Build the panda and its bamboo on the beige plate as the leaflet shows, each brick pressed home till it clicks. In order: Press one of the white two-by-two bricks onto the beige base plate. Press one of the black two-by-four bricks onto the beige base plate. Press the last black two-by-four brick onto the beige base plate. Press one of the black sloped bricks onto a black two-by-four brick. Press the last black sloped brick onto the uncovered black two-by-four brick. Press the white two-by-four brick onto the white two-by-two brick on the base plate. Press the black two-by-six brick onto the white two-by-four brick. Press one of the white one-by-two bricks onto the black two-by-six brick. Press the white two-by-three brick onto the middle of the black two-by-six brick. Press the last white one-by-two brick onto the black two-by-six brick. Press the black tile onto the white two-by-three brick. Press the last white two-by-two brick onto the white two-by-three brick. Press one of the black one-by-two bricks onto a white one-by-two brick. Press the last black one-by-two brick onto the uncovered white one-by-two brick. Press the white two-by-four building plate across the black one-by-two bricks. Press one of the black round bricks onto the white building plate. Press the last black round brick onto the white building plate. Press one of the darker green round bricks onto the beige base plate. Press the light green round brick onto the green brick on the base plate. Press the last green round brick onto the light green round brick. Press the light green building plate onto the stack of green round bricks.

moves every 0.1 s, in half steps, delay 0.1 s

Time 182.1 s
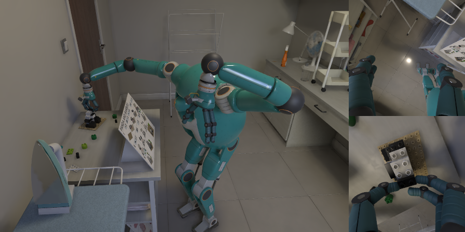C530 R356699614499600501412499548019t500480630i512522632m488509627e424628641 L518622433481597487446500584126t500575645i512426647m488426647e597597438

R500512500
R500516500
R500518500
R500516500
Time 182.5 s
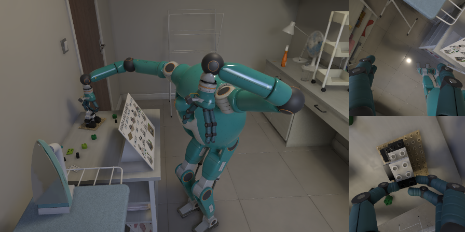C530 R356701614499600501412499548019t500480629i512522632m488509627e424629641 L518622433481597488446500584126t500575645i512426647m488426647e597597438

hold
hold
R500512500
R500508500
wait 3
R500504500t500505498i500491497
R500500500t500500499i500499500
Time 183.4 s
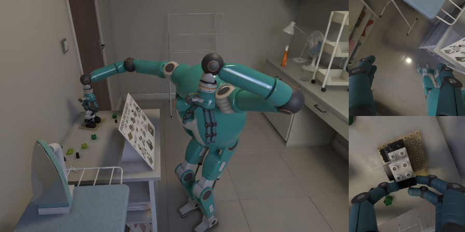C530 R356701614499600501412499548019t500480629i512522631m488509627e424629641 L518622433481597488446500584126t500575645i512426647m488426647e597597438

Rt500498500i500501500m500502500
R502500498t500497500i500503500m500503500
R502496498t500496500i500504500m500505500
R500490500t500493501i500507500m500512502
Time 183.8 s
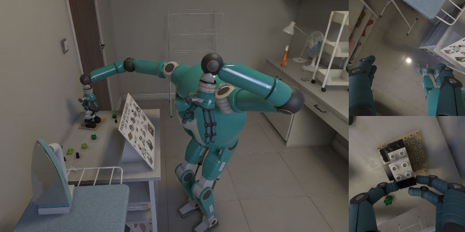C530 R356701614499600501412499548022t500478629i512524632m488510627e424628641 L518622433481597487446500584126t500575645i512426647m488426647e597597438

R500468502t500496500i500505499m500513502
R503448505500504500500i500501499m500511502
R519446522500524500500i500498499m500507502
R535460540500544500500
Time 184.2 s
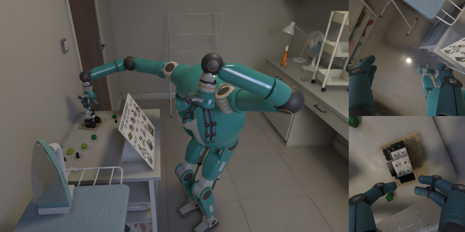C530 R356693615499600501414499551037t500472629i512529631m488524629e426624644 L518622433481597487446500584126t500575645i512426647m488426647e597597438

R539482547500560500500i500498500
R535500541500568498500
R530508536500572498500
R528510535500572500500
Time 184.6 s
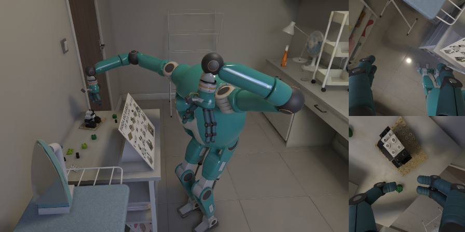C530 R365690624500600501445499584037t500472629i512527631m488526630e432617653 L518622434481597488446500584126t500575645i512426647m488426647e597597438

R528510533500572500500
R529512533500572498500
R530512536500572498500
R533514538500572500500
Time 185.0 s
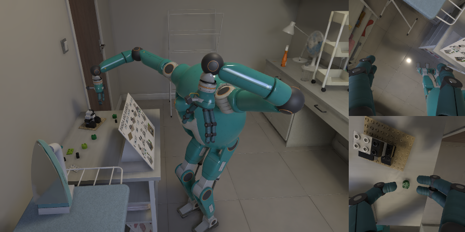C530 R371692631500600501496499600037t500472629i512526631m488526630e438613658 L518622433481597488446500584126t500575645i512426647m488426647e597597438

R533514538498562500500
R530512534498550500500
R519506522500530500500
hold
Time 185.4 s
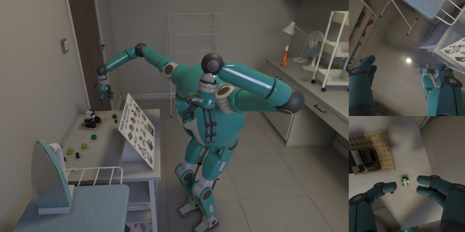C530 R377695638500600500534500594037t500472629i512526631m488526630e442608661 L518622433481597487446500584126t500575645i512426647m488426647e597597438

hold
hold
hold
B500501501
B502503511
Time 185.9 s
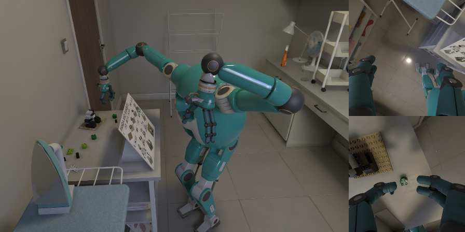C530 R378695639500600500539500592037t500472629i512526631m488526630e443608661 L518622433481597487446500584126t500575645i512426647m488426647e597597438

B504509527
B507515545
B508519556
B509520560
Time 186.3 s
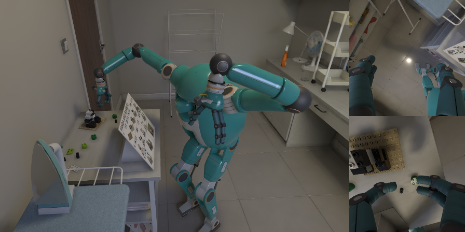C530 R372695618500600500530500596037t500472629i512526631m488526630e433608643 L531622427482597486438500578126t500575645i512426647m488426647e612597439

B508518557
B507515546
B504509529
B502504513
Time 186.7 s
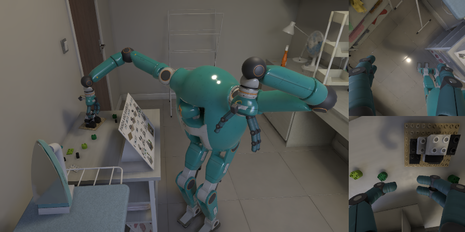C530 R367695586500600500515500599037t500472629i512526631m488526630e425608623 L552622419484597483427500569126t500575645i512426647m488426647e627597443

B504502514
B509504529
B515508546
B518510557
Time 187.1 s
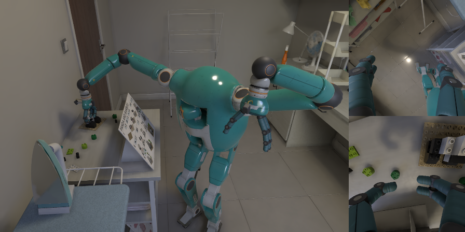C530 R364695569500600500508500600037t500472629i512526631m488526630e417608606 L562621418486597482422500563126t500575645i512426647m488426647e637597447

B519511561
B518510557
B514508546
B509505529
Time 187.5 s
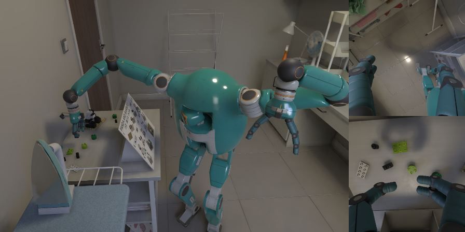C530 R362695528500600500490500600037t500472629i512526631m488526630e408608575 L582622413489597480412500548126t500575645i512426647m488426647e651597455

hold
hold
hold
hold
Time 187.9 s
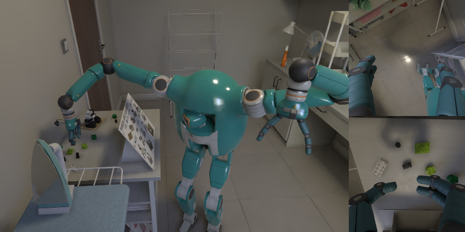C530 R362695520500600500487500599037t500472629i512526631m488526630e407608572 L587622413490597480411500545126t500575645i512426647m488426647e653597456

hold
hold
hold
hold
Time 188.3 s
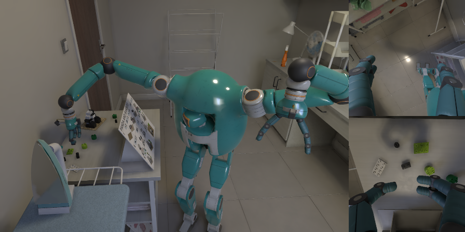C530 R362695521500600500487500599037t500472629i512526631m488526630e407608572 L587622413490597480411500545126t500575645i512426647m488426647e653597456

hold
hold
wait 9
R501522498t500498500i500502500m500502500
R501544496
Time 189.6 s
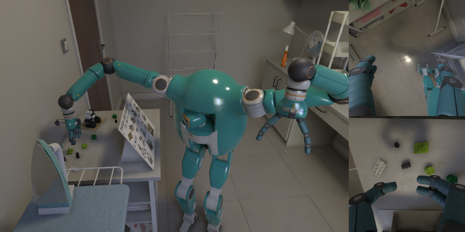C530 R362695521500600500487500599037t500472629i512526631m488526630e407608572 L587622413490597480411500545126t500575645i512426647m488426647e653597456

R501562496
R499566496
R499556496
R501540496500498500500
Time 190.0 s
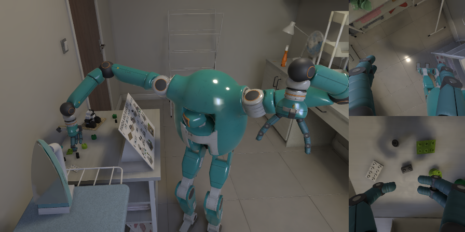C530 R362707520500600500487500599040t500471629i512528631m488528630e405614569 L587622413490597480411500545126t500575645i512426647m488426647e653597456

R501522498
R501510498
hold
R500502500
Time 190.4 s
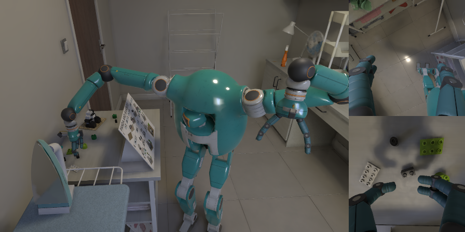C530 R363712519500600500486500599040t500471629i512528631m488528630e404617568 L587622413490597480411500545126t500575645i512426647m488426647e653597456

hold
hold
hold
R496514505
R493530510
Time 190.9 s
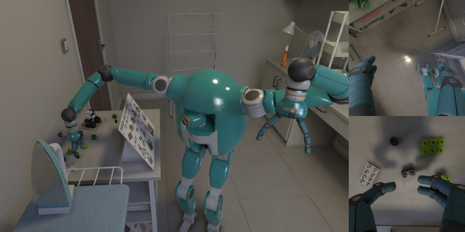C530 R362714519500600500486500599040t500471629i512528631m488528630e404618568 L587622413490597480411500545126t500575645i512426647m488426647e653597456

R493538508500498500500
R497534503
R500522500
hold
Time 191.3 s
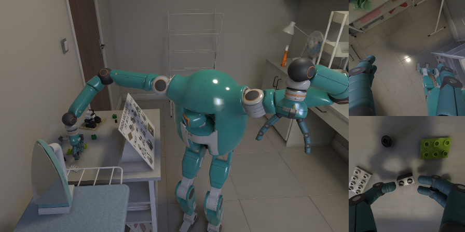C530 R361720521500600500485500599040t500471629i512528631m488528630e403621567 L586622413490597480411500545126t500575645i512426647m488426647e653597456

hold
hold
Rt500510500i500491500m500492500
Rt500513500i500488500m500488500
Rt500512500i500488500m500488500
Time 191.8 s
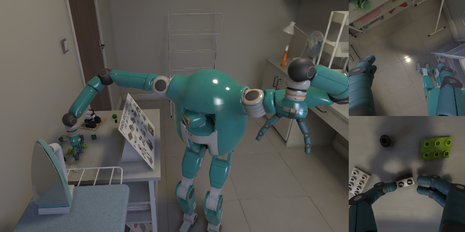C530 R361720521500600500485500599032t500475629i512524631m488524631e403622566 L587622413490597480411500545126t500575645i512426647m488426647e653597456

Rt500499500i500498499m500496500
Rt500499498i500496497m500501499
Rt500503495i500493495m500500497
Rt500507495i500492496m500497497
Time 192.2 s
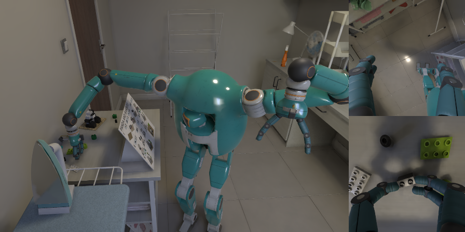C530 R361720521500600500485500599025t500477629i512521631m488518630e403622566 L587622413490597480411500545126t500575645i512426647m488426647e653597456

hold
R498488508500504500500t500509497i500489497m500494499
R495468522500508500500i500489496
R492456546500522500500t500509497i500488496
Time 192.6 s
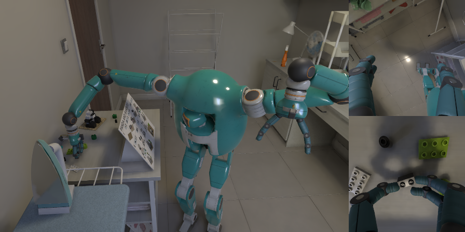C530 R361719522500600500487500599022t500479628i512522631m488513627e403621567 L587622413490597480411500545126t500575645i512426647m488426647e653597456

R489458574500546500500t500510496i500486495m500498500
R486464590501562498500m500498500
R486468588501568498500
R486474582501570498500i500484494m500498500
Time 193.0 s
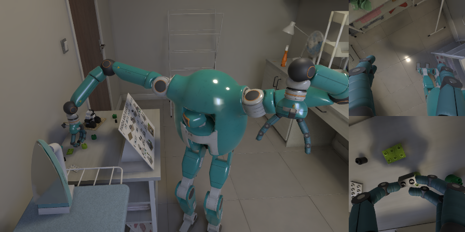C530 R359710538500600500522500597019t500480629i512523632m488510627e407610573 L587622413490597480411500545126t500575645i512426647m488426647e653597456

R488476576501572498500
R487478573500572500500
R487478572502572501500
R488478570503570499500
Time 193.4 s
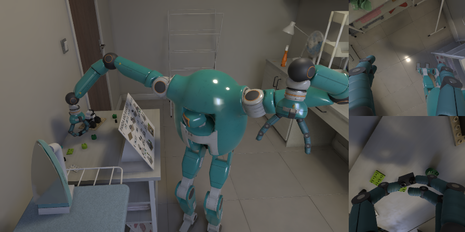C530 R356705554500600500569500572019t500480630i512522632m488509627e411603577 L587622413490597480411500545126t500575645i512426647m488426647e653597456

R489478568501570498500
R488478570500570500500
R487478572502572501500
R487476573503572499500e507494511
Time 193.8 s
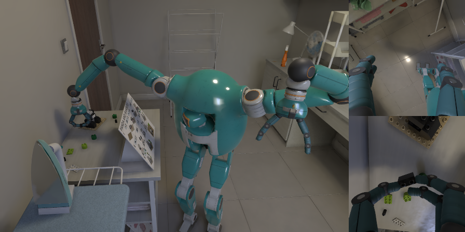C530 R353699571500600500598500520019t500480630i512522632m488509627e413598578 L587622413490597480411500545126t500575645i512426647m488426647e653597456

R487476580501570498500
R486474584500568500500
R485474592503566499500
R487480580500552500500
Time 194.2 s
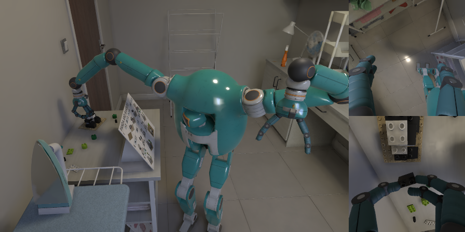C530 R351694587500600500597500475019t500480630i512522632m488509627e414597580 L587622413490597480411500545126t500575645i512426647m488426647e653597456

R492492558500532500500
R495500534500516500500
R496502518
R498502508502502501500
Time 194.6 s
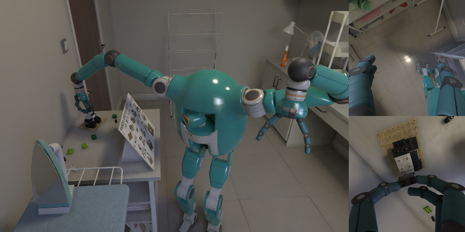C530 R349692598500600500589500454019t500480630i512522632m488509627e413600580 L587622413490597480411500545126t500575645i512426647m488426647e653597456

hold
Ri500484492
hold
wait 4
R506500500498504499500
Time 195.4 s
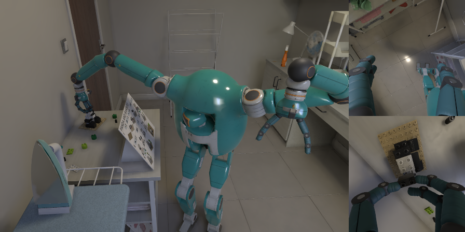C530 R349692598500600500589501454019t500480630i512522632m488509627e413600580 L587622413490597480411500545126t500575645i512426647m488426647e653597456

R511500499497508501500
R508504501
R504512501
R500518500
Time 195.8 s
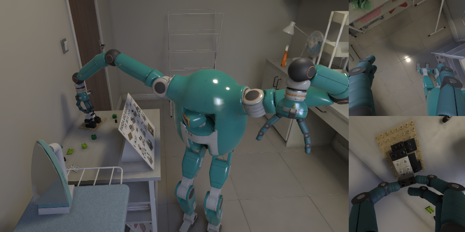C530 R351693599499600499587501450019t500480630i512522632m488509627e414599580 L587622413490597480411500545126t500575645i512426647m488426647e653597456

R500518500
R500516500
R500514500
R500512500
